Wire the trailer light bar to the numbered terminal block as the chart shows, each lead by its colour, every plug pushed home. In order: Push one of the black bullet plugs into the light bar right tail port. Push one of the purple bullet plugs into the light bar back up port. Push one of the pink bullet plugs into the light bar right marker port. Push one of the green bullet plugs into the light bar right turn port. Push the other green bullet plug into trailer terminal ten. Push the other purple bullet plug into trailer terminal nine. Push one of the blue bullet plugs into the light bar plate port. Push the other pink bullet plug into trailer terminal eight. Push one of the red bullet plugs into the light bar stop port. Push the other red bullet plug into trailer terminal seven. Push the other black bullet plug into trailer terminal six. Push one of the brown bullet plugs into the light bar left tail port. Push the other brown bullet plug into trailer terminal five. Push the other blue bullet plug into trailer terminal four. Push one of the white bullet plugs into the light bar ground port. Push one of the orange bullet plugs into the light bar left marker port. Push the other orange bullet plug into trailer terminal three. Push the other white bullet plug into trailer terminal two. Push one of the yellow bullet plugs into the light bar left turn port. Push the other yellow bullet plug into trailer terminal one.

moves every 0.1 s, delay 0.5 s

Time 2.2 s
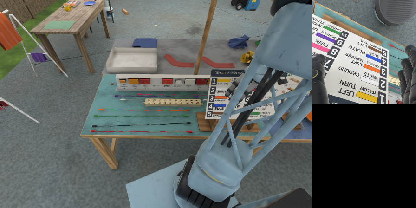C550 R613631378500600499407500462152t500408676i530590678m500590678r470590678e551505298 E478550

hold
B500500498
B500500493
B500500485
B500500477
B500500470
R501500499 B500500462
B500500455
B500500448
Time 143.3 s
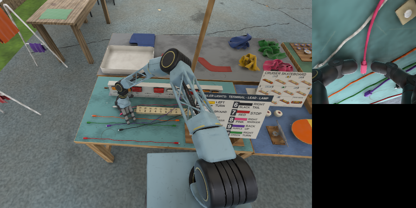C557 R433764399485596475568491427024t500475658i530621660m500523660r470625656e525622385 E498557

R504501504501500501500
hold
hold
hold
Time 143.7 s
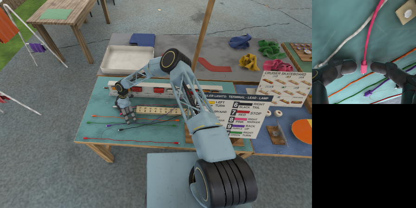C557 R433765399484596475568492427024t500475658i530624657m500522660r470625657e526622385 E498557

hold
R501502500
R501503500t500501500
R501504500
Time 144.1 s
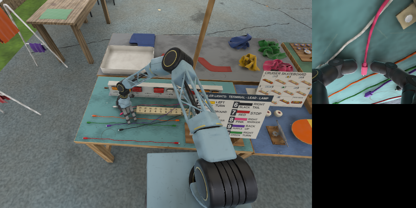C557 R434765400482596477568495427023t500475658i530625657m500522660r470625657e528621386 E498557

Rt500501500m500498500
Rt500504501m500495500
Rt500504501m500495500
R501503499m500495500
R501504499t500503501m500495500
Rt500503501m500495500
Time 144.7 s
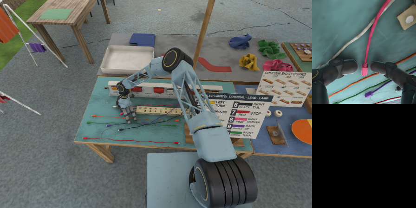C557 R434765401481596477568496427022t500476657i530625657m500522660r470625657e527621386 E498557

Rm500495500
Rt500503501m500495500
Rt500503501m500495500
Rt500503501m500495500
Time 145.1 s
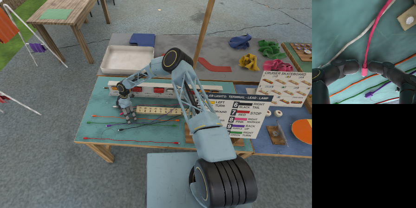C557 R434765401481596477568496427013t500480657i530625657m500516660r470625657e527621386 E498557

R501505498t500501500m500497499
R501505498t500504498i500496503m500492495r500496503
Rt500507496i500493506m500487491r500492506
R501504498t500508496i500493506m500485491r500492506
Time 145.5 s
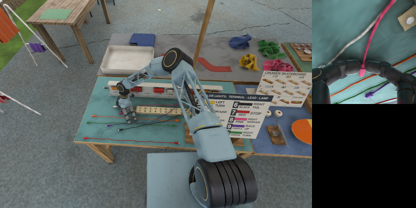C557 R434765401481596477568496427005t500482657i530625657m500511660r470625657e527621386 E498557

Rt500509496i500492506r500492506
Ri500492506r500492506
Ri500492506r500492505
Ri500492506r500492505
Rr500492505
Rm500484491r500492505
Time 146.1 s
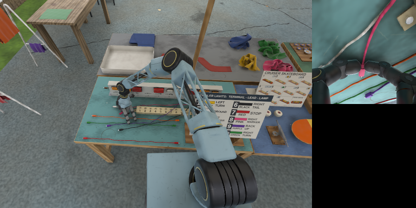C557 R434765401482596477568495427005t500482657i530622659m500510660r470618662e527621386 E498557

Ri500492506r500492505
Rr500491504
hold
hold
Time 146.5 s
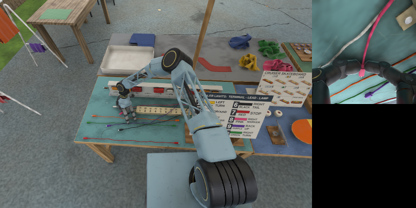C557 R434765401483596477568495427004t500482657i530620660m500510660r470609668e527622386 E498557

Rt500510495i500492506m500484490r500495503
R500499500500500500500
R499490500500500501500
R497478501501500502500i500492506
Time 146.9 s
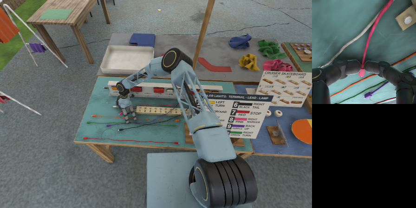C557 R434765401483596476568494427004t500482657i530619661m500510661r470601673e527622386 E498557

R497458503t500508496i500492505m500487492r500498501
R497440505t500505498i500492505m500491495r500498500
R496429509500503501500i500492505r500499500
R497426510500506501500t500506497i500492505m500489494
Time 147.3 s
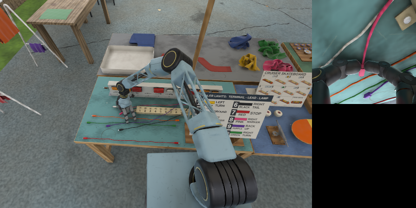C557 R434765400484596476568493427004t500482657i530617663m500510661r470598675e527622386 E498557

R498425511500509500500t500508496i500492504m500488493r500501500
R498425512499513500500i500495502m500486492
R497426511499516501500t500509495i500497501m500485491
R499426510499518501500t500510495i500497501m500484490
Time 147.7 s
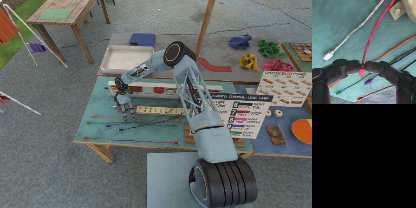C557 R433750401482596477568495427004t500482658i530607670m500510661r470594677e530610385 E498557

R500425509500520501500
R499425508499521501500
R500426507499522501500t500510494
R501426505500523501500
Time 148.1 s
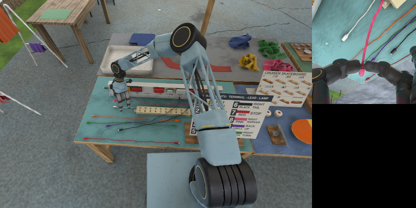C557 R432720406479596480559496419004t500482658i530598675m500510661r470594677e535589382 E498557

R502425504500524500500
R502424502500524500500
R502425503500524501500
R502426503500524501500
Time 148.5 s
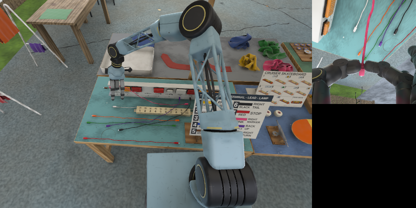C557 R431691410472595487534497406004t500483658i530595676m500510661r470594677e540567373 E498557

R502426502500523501500
R501425502500522500500
R501425502501521500500
R502425502501520500500
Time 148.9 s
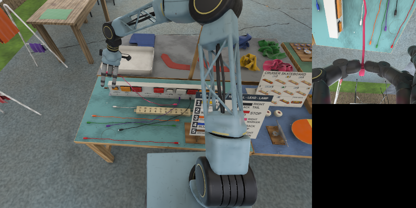C557 R432661412469595497501497400004t500483658i530595676m500510661r470594677e543546359 E498557

R502426502500518500500
R502427503500516500500
R501435503500513500500
R502446501500510499500
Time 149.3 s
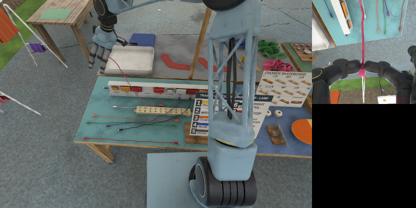C557 R433631413469595508469497405004t500483658i530595676m500510661r470594677e543529342 E498557

R509468490500511499500
R518489476501515500500
R524502465501519500500
R527502461501519500500
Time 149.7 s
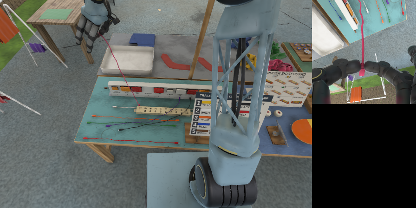C557 R434601415471594516445498416004t500483658i530595676m500510661r470594677e540520328 E498557

R526503463500519499500
R526504465500519499500
R525503463500519499500
R526502462500519499500
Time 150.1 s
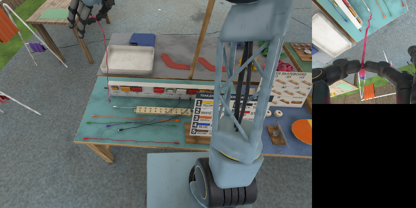C557 R437587411475594521432498427004t500483658i530595676m500510661r470594677e540514317 E498557

R526502463500519499500
R525503465500519499500
R525503465500519499500
R525503464500519499500
